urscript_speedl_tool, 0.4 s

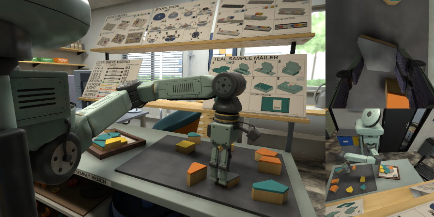R 173 269 484, 0 100 0, -61 0 -79, 51. Base. Camera 310, 0 18 98, 100 -1 0

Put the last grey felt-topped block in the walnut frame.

speedl(in_tool([0.000, 0.000, -0.011, 0.00, 0.00, 0.00]), a=5)
rq_move(168)
set_base([0.000, 0.000, 0.000])
